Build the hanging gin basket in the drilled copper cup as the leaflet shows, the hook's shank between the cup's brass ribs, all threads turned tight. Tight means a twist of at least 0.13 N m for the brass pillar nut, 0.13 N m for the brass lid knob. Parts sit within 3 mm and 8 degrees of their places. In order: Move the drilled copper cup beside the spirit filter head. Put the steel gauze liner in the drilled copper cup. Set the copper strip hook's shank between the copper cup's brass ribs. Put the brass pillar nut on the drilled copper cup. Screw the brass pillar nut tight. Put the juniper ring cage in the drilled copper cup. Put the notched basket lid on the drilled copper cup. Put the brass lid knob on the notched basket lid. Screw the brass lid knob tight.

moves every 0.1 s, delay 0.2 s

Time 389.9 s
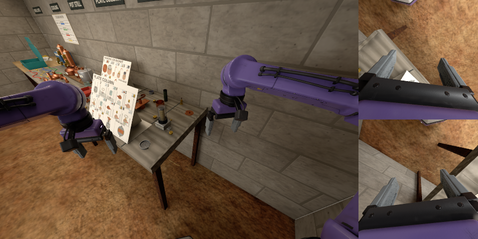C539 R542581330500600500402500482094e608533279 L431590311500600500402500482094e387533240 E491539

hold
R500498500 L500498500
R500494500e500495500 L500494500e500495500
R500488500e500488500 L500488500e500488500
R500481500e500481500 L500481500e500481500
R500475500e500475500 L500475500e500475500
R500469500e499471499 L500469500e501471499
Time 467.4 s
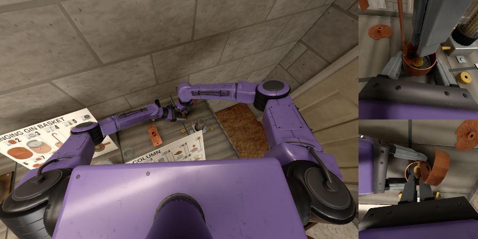C566 R510672340500600500578500563012e581584310 L511683340587547513515500401066e411613283 E498566

hold
R500500500500500500488
hold
R500500500500500500500
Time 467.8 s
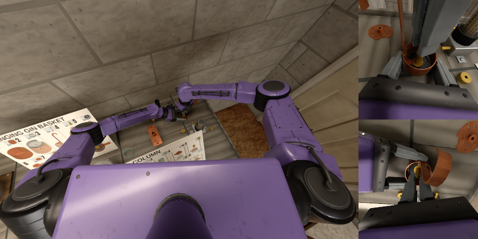C566 R510672340500600500577500564010e581584310 L511683340587547513515500401066e411613283 E498566

hold
R500499500500504500500
R500499500500522500500
R500499500500543500500e498495502
R500499500500560500500
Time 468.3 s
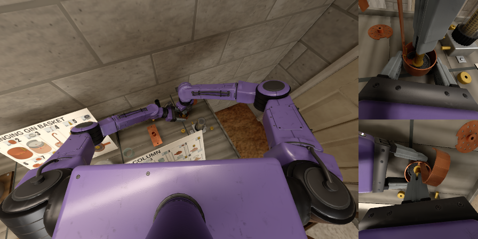C566 R510672340500600500578500563003e581584310 L510683340587547513515500401066e411613283 E498566

R500499500500569500500e498494502
R500499500500572500500
R500499499500573500500e497494502
R500499499500574500500
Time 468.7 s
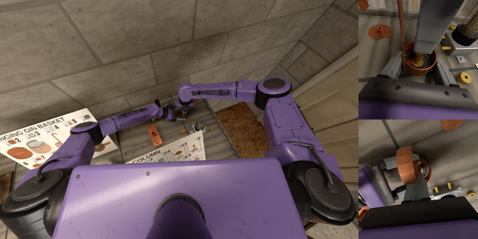C566 R510672340500600500600500509004e581582311 L511683340587547513515500401066e411613283 E498566

R500499500500574499500e496493502
R500499500500574500500
R500499500500574500500e497492502
R500499500500574500500
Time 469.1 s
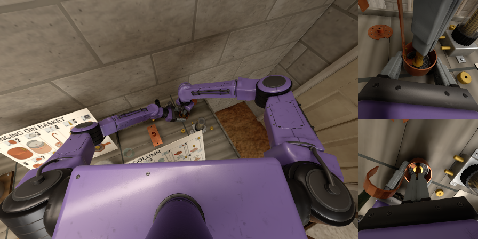C566 R510672340500600500578500437004e580580311 L511683340587547513515500401066e411613283 E498566

R500499499500574500500e494491503
R500499499500574500500
R500499499500574500500e496491502
R500499499499574500500
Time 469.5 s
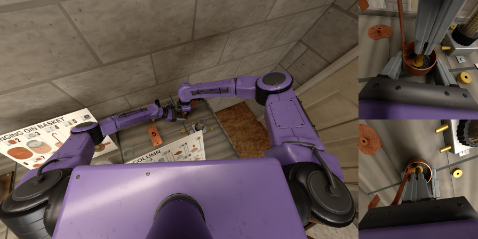C566 R510672340500600500511500401004e578577312 L511683340587547513515500401066e411613283 E498566

R500499500499573500500e494490502
R500499500499573500500
R500499500500573500500e493489502
R500499499500574500500
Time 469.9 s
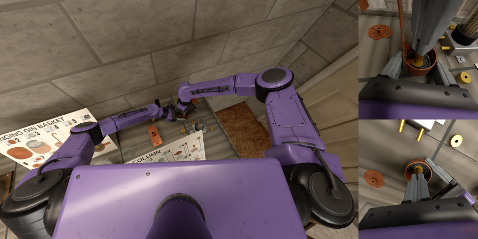C566 R510672340500600500439500421004e577574313 L511683340587547513515500401066e411613283 E498566

R500499499500574500500e492489502
R500499499500574500500
R500499499500574500500e491487501
R500499499500574500500
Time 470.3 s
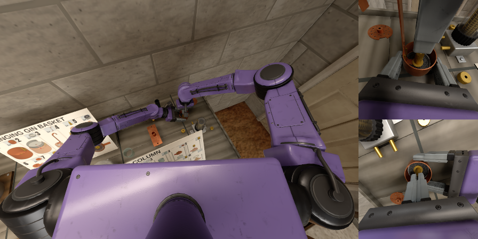C566 R510672340500600500401500486004e574570313 L510683340587547513515500401066e411613283 E498566

R500499499500574500500e490487501
R500499499500574500500
R500499499500570500500e490486500
R500499499500552500500
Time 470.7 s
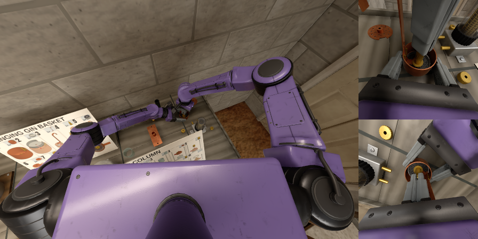C566 R510672340500600500420500560004e571566314 L510683340587547513515500401066e411613283 E498566

R500499500500531500500
hold
hold
hold
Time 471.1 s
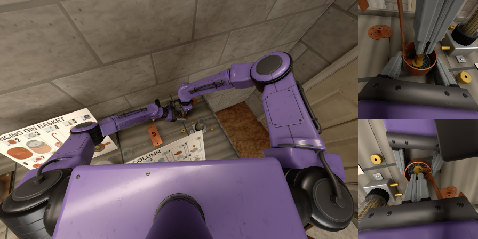C566 R510672340500600500463500593004e568562314 L511683340587547513515500401066e411613283 E498566

hold
R500499499500500500510
R500499499500500500509
hold
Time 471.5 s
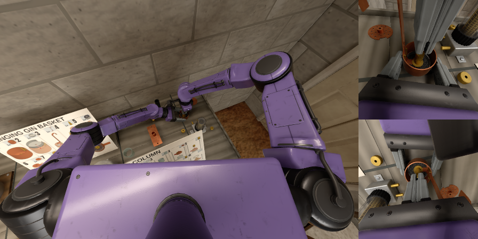C566 R510672340500600500464500593006e568562314 L510683340587547513515500401066e411613283 E498566

hold
R500500500500497500500
R500500500500479500500
R500500500500458500500e508509500
R500500500500440500500
